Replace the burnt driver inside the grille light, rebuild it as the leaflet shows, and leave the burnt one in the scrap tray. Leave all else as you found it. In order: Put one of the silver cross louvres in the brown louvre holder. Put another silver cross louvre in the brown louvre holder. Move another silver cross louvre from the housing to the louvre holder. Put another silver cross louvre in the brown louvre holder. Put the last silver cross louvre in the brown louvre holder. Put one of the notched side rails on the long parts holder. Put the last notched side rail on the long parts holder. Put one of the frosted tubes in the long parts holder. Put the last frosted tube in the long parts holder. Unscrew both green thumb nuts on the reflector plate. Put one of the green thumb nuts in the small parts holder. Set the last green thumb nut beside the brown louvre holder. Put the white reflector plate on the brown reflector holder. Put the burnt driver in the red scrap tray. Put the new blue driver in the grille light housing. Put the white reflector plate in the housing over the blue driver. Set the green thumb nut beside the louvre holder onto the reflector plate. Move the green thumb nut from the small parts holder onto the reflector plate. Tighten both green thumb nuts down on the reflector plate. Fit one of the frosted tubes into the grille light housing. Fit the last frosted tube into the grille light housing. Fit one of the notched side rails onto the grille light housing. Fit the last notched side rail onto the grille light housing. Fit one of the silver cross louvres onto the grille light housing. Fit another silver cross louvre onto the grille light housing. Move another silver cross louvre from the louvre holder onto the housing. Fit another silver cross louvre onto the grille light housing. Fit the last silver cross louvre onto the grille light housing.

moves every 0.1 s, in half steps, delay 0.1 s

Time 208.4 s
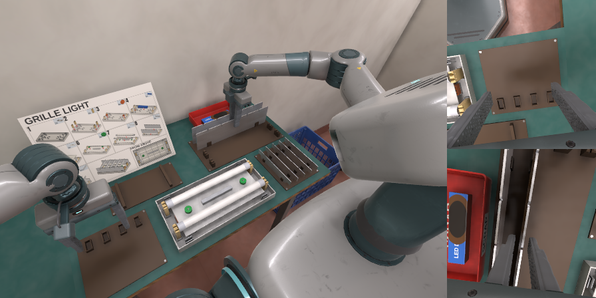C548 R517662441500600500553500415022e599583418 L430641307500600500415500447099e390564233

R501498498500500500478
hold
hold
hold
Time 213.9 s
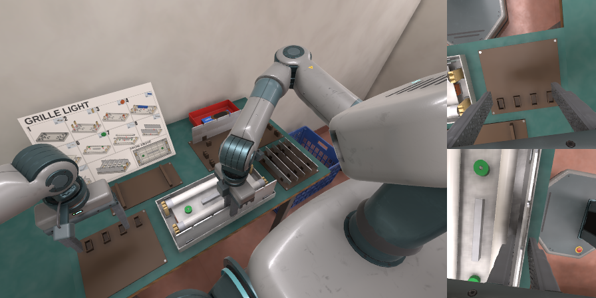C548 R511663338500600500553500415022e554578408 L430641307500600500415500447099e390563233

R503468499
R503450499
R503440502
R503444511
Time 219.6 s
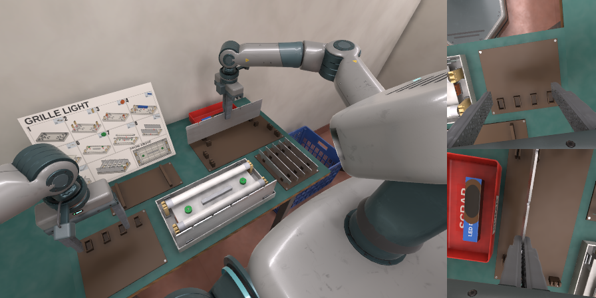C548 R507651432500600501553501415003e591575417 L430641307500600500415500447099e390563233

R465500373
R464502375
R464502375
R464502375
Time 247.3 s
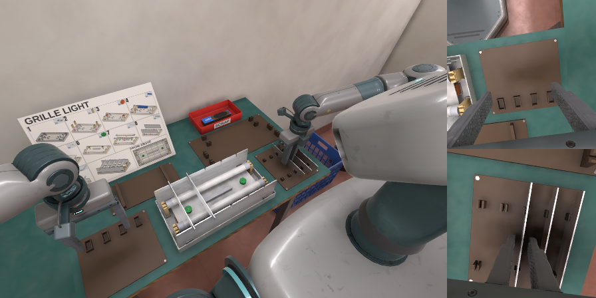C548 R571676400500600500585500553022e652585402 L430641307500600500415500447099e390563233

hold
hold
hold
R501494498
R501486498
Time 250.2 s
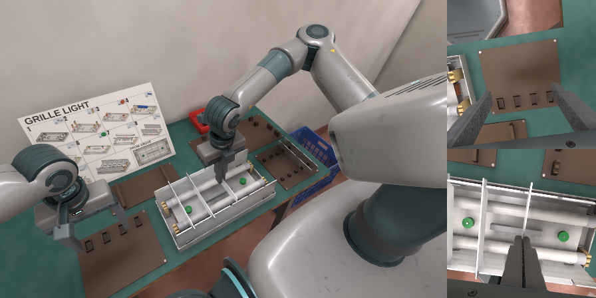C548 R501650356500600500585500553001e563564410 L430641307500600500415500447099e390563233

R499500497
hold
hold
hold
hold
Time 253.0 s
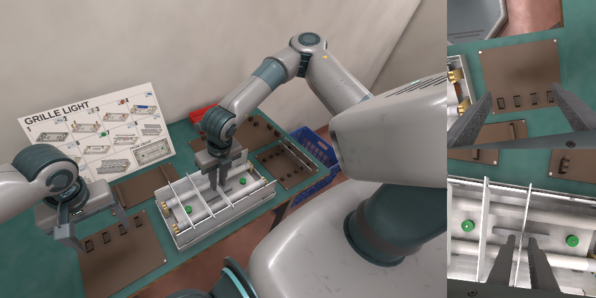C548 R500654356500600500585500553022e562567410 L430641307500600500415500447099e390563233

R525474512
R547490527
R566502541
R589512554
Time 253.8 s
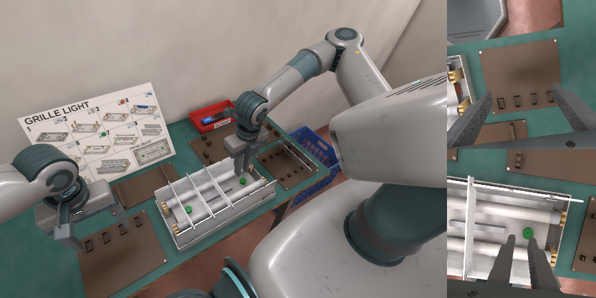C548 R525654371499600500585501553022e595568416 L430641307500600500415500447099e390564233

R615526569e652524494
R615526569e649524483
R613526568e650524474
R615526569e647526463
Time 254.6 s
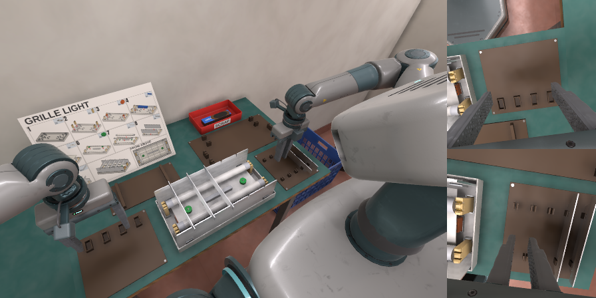C548 R565664396499600499585501553022e648578405 L430641307500600500415500447099e390563233

R589520554
R565516540
R543512525
R523506511
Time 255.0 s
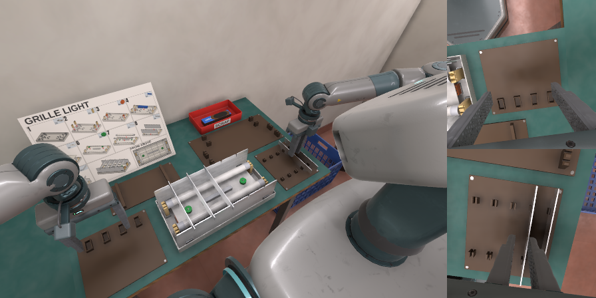C548 R578668405499600499585501553022e661581397 L430641307500600500415500447099e390564233

hold
hold
hold
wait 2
R498498499
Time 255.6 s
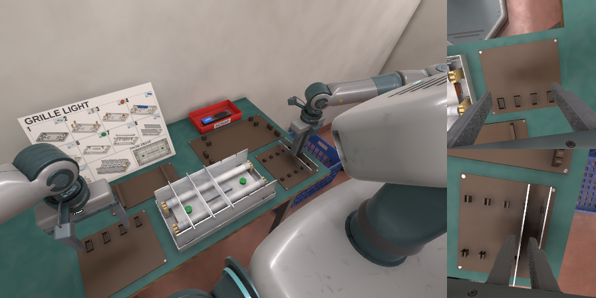C548 R579668405500600500585500553022e662581396 L430641307500600500415500447099e390564233

hold
hold
R499498497
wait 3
R501506498
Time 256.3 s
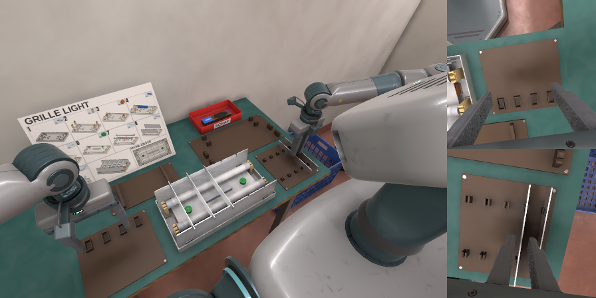C548 R579668405500600500585500553022e661581396 L430641307500600500415500447099e390564233

R501514498
R501524498
R501528498
R501530498
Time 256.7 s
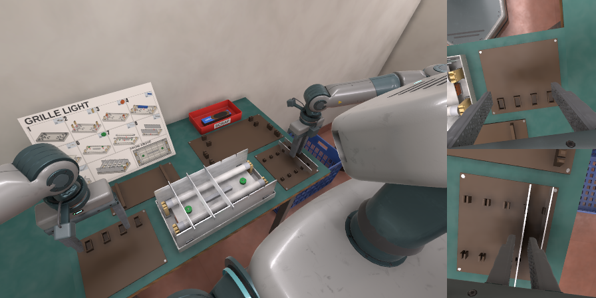C548 R579671405500600500585500553022e661583397 L430641307500600500415500447099e390564233

R501530498
R500522500
R500514500
hold
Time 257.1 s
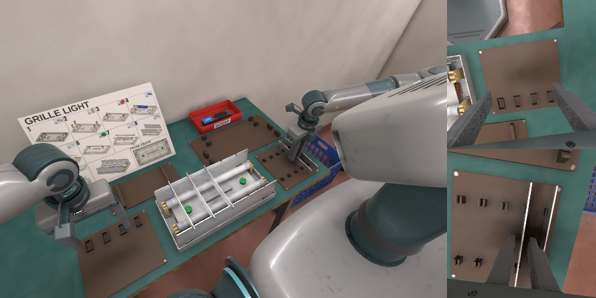C548 R579676405500600500585500553022e660584397 L430641307500600500415500447099e390564233

hold
hold
R501498498500500500478
hold
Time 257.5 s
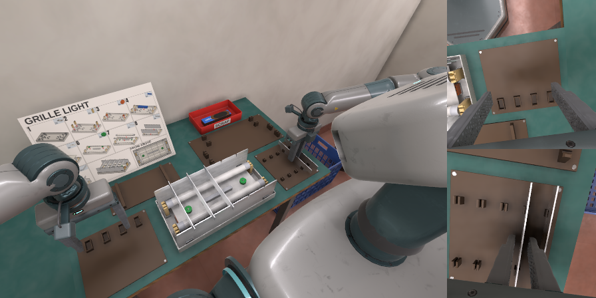C548 R579676405500600500585500553022e660585397 L430641307500600500415500447099e390564233

hold
hold
R501496498
R501490498
R501480498
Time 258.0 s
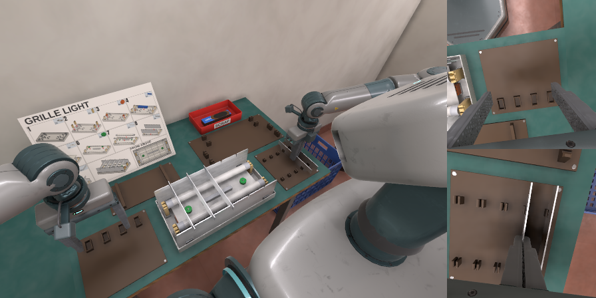C548 R579676405500600500585500553001e660584397 L430641307500600500415500447099e390564233

R501468498
R499458497
R492452493e496476502
R480450486
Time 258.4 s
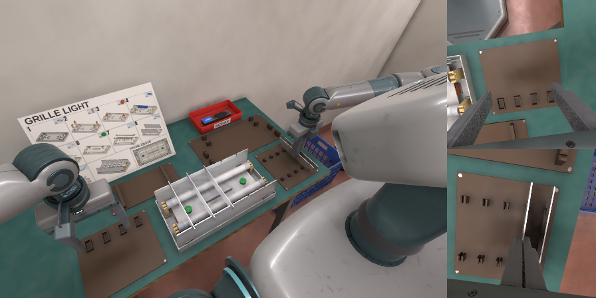C548 R578669405500600500585500553001e661582397 L430641307500600500415500447099e390563233

R461448472
R440450460
R419450448
R406452438e394462554
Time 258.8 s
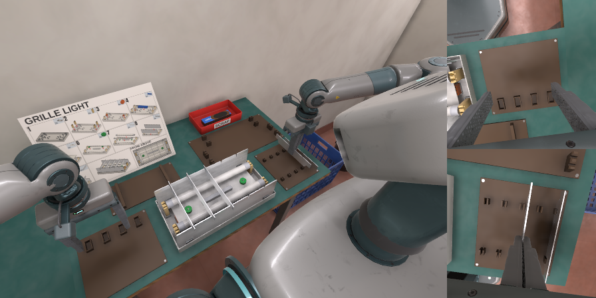C548 R569661399500600500585500553001e652577402 L430641307500600500415500447099e390563233

R398452433e378454554
R396454432
R396458432
R396464432
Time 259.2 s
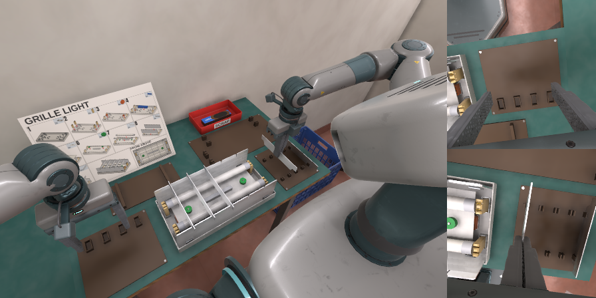C548 R551653387500600500585499553001e630570411 L430641307500600500415500447099e390563233

R397474430e357468527
R397484430e356474520
R396492432e354480512
R398498433e356490504
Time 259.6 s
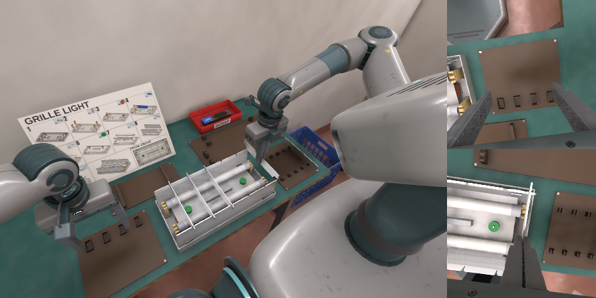C548 R532649376501600500585499553001e604564415 L430641307500600500415500447099e390563233

R406500438e369494498
R420502446
R443502459
R463502472
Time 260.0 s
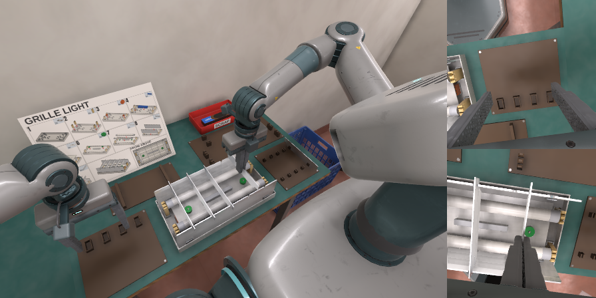C548 R517650366501600500585499553001e583563415 L430641307500600500415500447099e390563233

R483500485
R494500494
hold
hold
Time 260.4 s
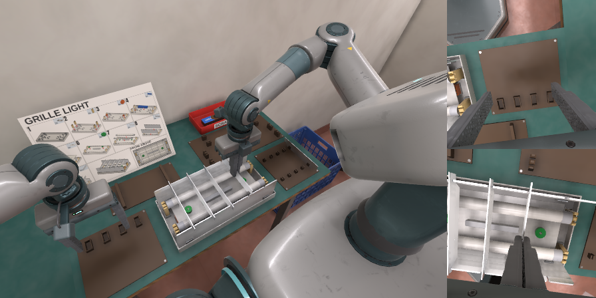C548 R514650364500600500585500553001e580564414 L430641307500600500415500447099e390563233

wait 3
R504498500
hold
R504498500
hold
hold
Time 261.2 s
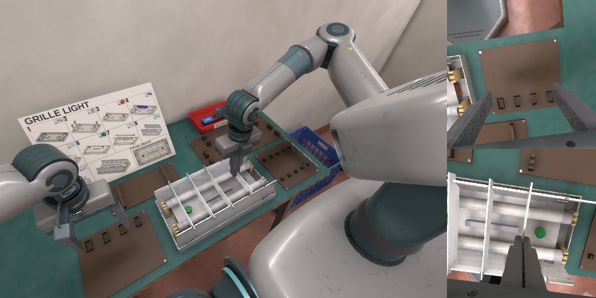C548 R514650364500600500585500553001e580564414 L430641307500600500415500447099e390563233

R503506499
R503512499
R503520499
R503524499
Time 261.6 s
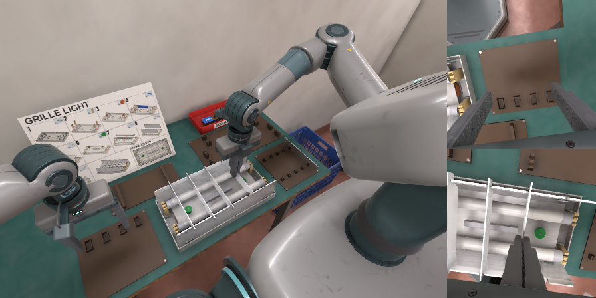C548 R514652364500600500585500553001e580565414 L430641307500600500415500447099e390563233

R503526499
R503526499
R503526499
R503526499
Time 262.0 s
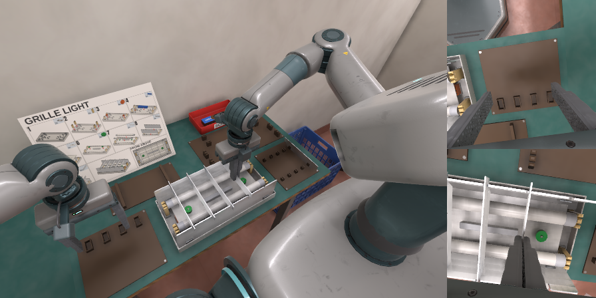C548 R514658364500600500585500553001e579569415 L430641307500600500415500447099e390563233

R503520499
R502512501502500501521
R502504501
hold
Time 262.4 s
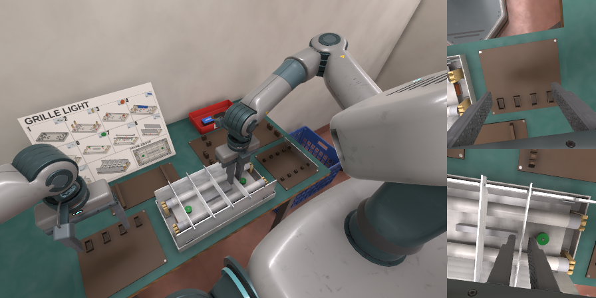C548 R514660365500600500585500553022e579571415 L430641307500600500415500447099e390563233

hold
R503496499
R503486499e501488498
R503472499e504478498
R503456499e506466494
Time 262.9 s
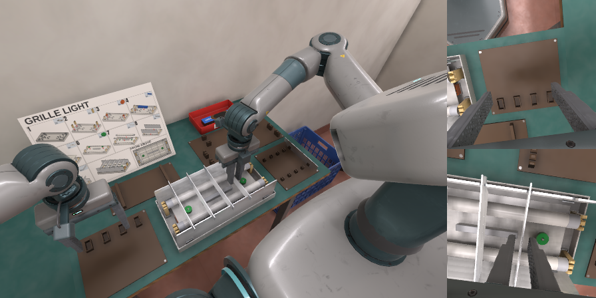C548 R514658365500600500585500553022e579569415 L430641307500600500415500447099e390563233

R504450500
R511458504
R522474510
R540490523
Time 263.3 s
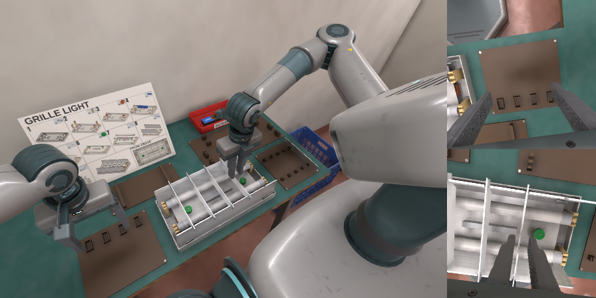C548 R516651365500600500585500553022e582564414 L430641307500600500415500447099e390563233

R559502537
R582512550e606514509
R596518558e623520505
R603520562e635522498
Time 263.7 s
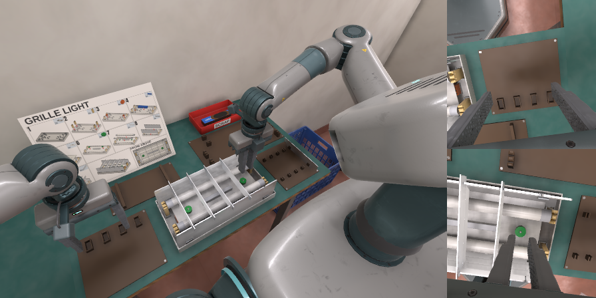C548 R528653373499600500585500553022e599566416 L430641307501600500415500447099e390563233

R604522563e638526490
R606524564e638528481
R606526564e636530473
R606526564e634528465
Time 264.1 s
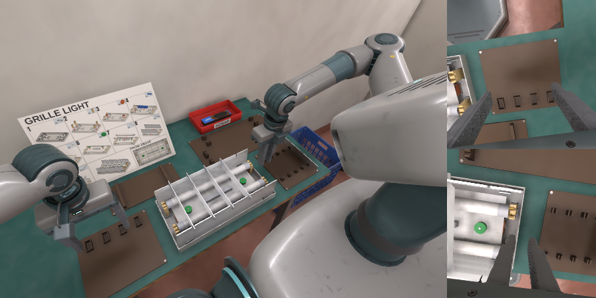C548 R546657385499600500585501553022e625571413 L430641307500600500415500447099e390563233

R604526563
R604526563
R604526563
R604526563
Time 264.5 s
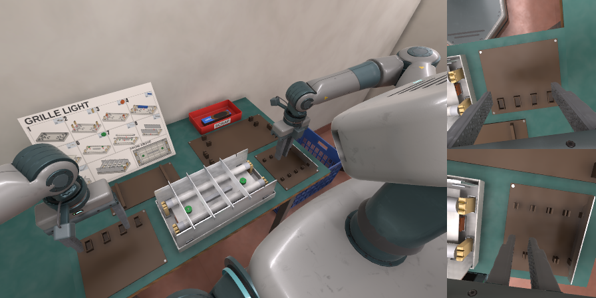C548 R565662396499600500585501553022e648577405 L430641307500600500415500447099e390564233

R603524562
R594522557e581518445
R582520550
R559514537
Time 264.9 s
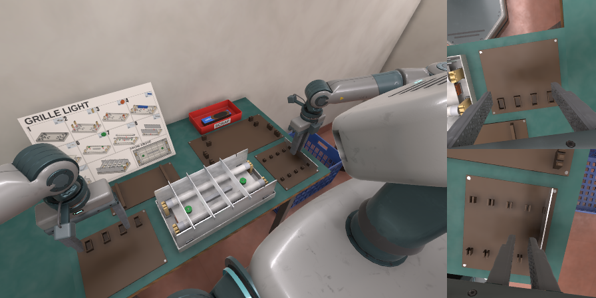C548 R581666407499600500585501553022e664581394 L430641307500600500415500447099e390564233

R540510523
R519506511
R510502503
hold
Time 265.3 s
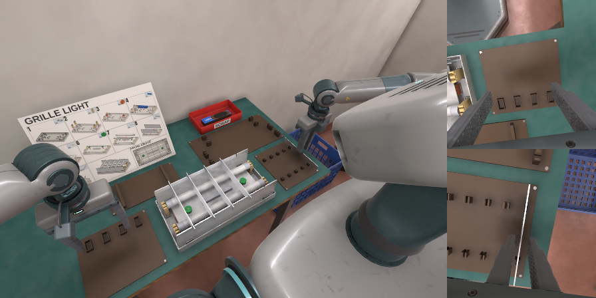C548 R587668410500600500585500553022e668582391 L430641307500600500415500447099e390563233

R501498498
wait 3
R498498499
R497498498
hold
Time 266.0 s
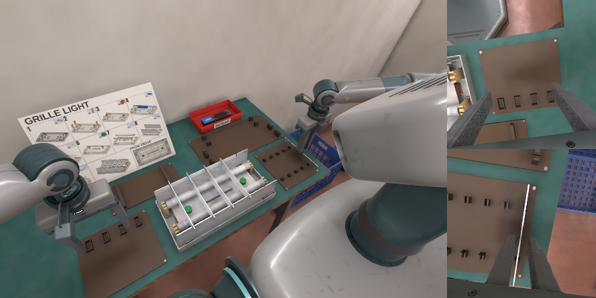C548 R586668410500600500585500553022e667582391 L430641307500600500415500447099e390563233

hold
hold
R499506497
R500514496
R502524497
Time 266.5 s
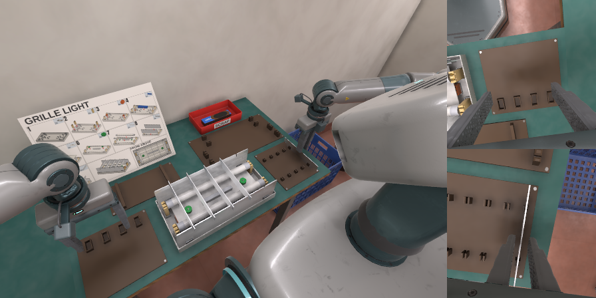C548 R586668410500600500585500553022e667582392 L430641307500600500415500447099e390563233

R501528498
R501530498
R501530498
R501522498
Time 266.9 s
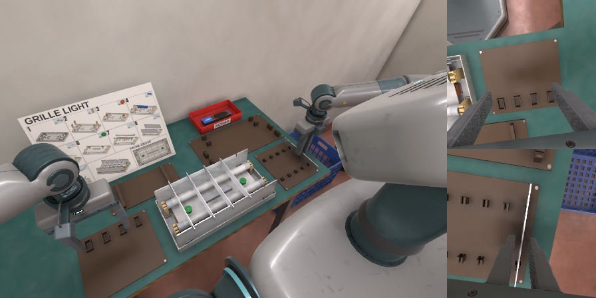C548 R586674410500600500585500553022e666584392 L430641307500600500415500447099e390563233

R500512500
hold
R501500498
hold
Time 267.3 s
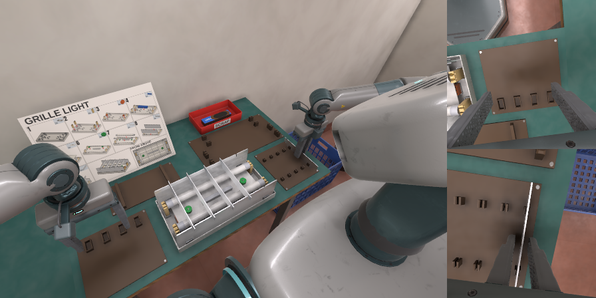C548 R586676410500600500585500553022e666584393 L430641307500600500415500447099e390563233

R501500498500500500478
hold
hold
hold
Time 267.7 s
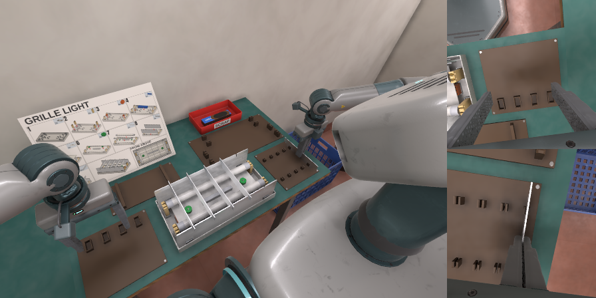C548 R586676410500600500585500553001e666585393 L430641307500600500415500447099e390563233

R501494498
R501486498
R501472498
R501462498
R496454495
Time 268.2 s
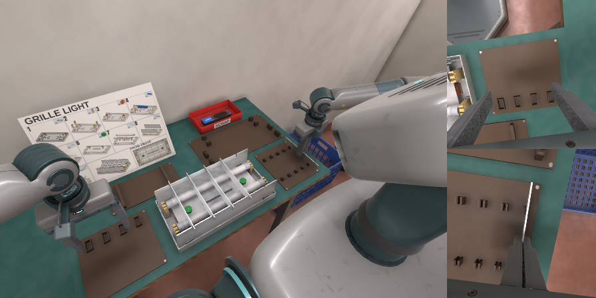C548 R586673410500600500585500553001e667584392 L430641307500600500415500447099e390563233

R487450490
R468448479e478474517
R449448465
R424448451
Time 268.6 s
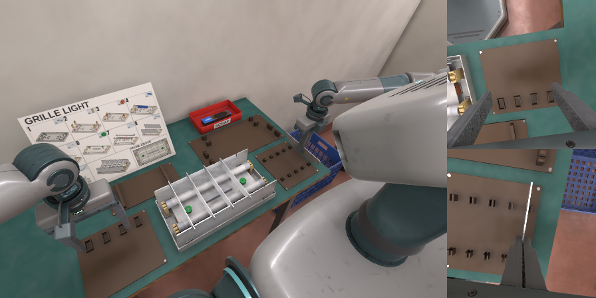C548 R583665408500600500585500553001e664580394 L430641307500600500415500447099e390563233

R406450438
R394452431e395458564
R392454427e380454562
R392458427e367454557
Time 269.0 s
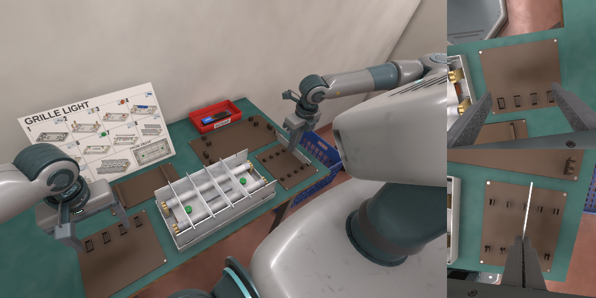C548 R566656397500600501585500553001e647573405 L430641307500600500415500447099e390563233

R390462426e361458551
R392470427e355462542
R391480429e350472535
R397490430e355480526
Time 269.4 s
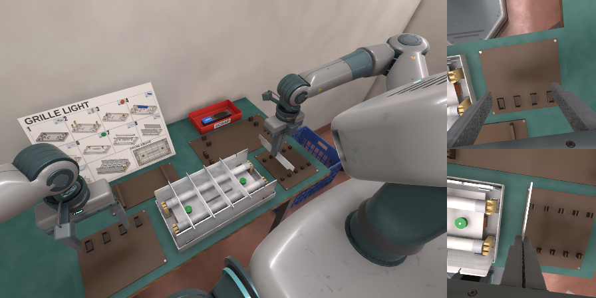C548 R547650385500600501585499553001e621566413 L430641307500600500415500447099e390563233

R406496438e367488517
R427500450e397492509
R450502463
R471502478
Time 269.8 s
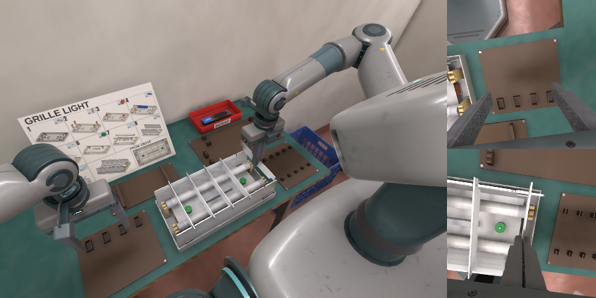C548 R531650375501600501585499553001e601563415 L430641307500600500415500447099e390563233

hold
hold
hold
R503498499
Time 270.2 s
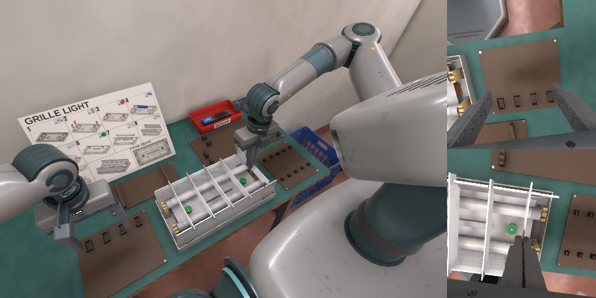C548 R528650373500600500585500553001e599564415 L430641307500600500415500447099e390563233

hold
R504498500
hold
hold
hold
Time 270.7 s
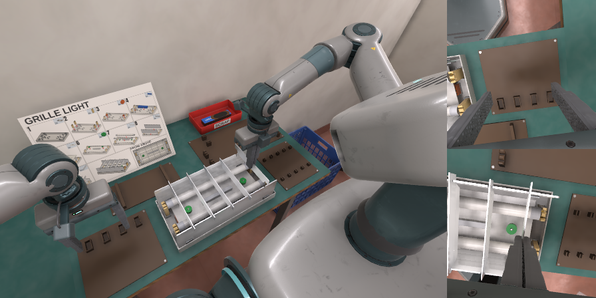C548 R528650373500600500585500553001e599564415 L430641307500600500415500447099e390563233

hold
R503506499
R504512498
R504520498
R503524499
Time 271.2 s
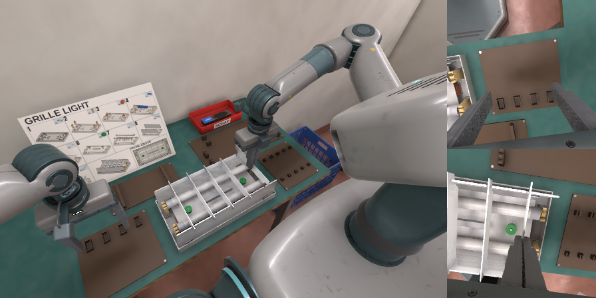C548 R528652373500600500585500553001e599565416 L430641307500600500415500447099e390563233

R503526499
R503528499
R503526499
R503526499
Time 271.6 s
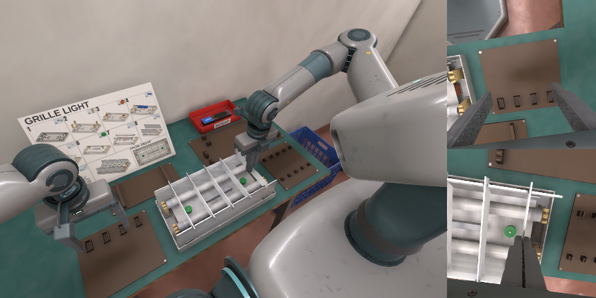C548 R528657373500600500585500553001e598569416 L430641307500600500415500447099e390563233

R503520499
R503514499500500500521
hold
hold
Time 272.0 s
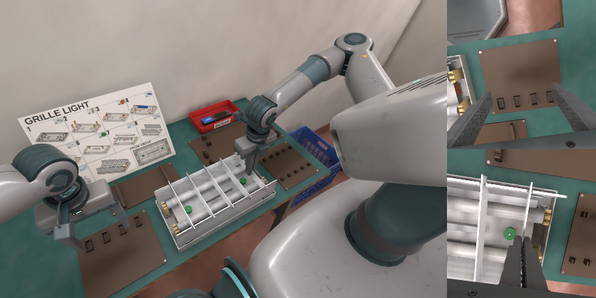C548 R528660373500600500585500553022e598571417 L430641307500600500415500447099e390563233

hold
R501496498
R503486499
R503474499e500480496
R503458499e506466494
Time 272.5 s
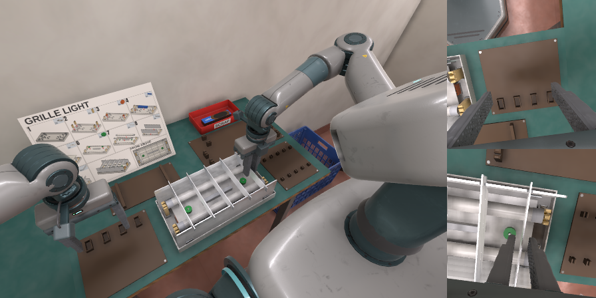C548 R529658373500600500585500553022e598570417 L430641307500600500415500447099e390563233

R503446499500500500512
R511446504
R523452511500500500535
R544460524
